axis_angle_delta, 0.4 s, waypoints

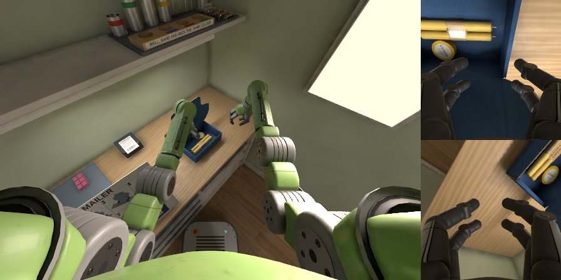R 682 -160 1031, 17 21 -96, 1 98 21, 32, tips 19 -24 146, 18 24 147, -18 24 147, -18 -24 146. L 577 137 998, 12 13 -98, -76 65 -1, 66, tips 19 41 147, 18 -41 147, -18 -41 147, -18 42 147. Base. Head 0 55. Camera 108 -1 1658, 57 0 -82, 0 -100 0

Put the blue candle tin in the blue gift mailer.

right position: -0.1 0.0 0.1; rotation: -0.66 -0.72 -0.20 0.1; gripper: 3.2; thumb: 0.0 0.0 0.0; index: 0.0 0.0 0.0; middle: 0.0 0.0 0.0; ring: 0.0 0.1 0.0
left position: -10.1 3.7 3.5; rotation: -0.03 0.16 0.99 4.7; gripper: 6.7; thumb: 0.0 0.0 0.0; index: 0.0 -0.1 0.0; middle: 0.0 -0.1 0.0; ring: 0.0 0.1 0.0
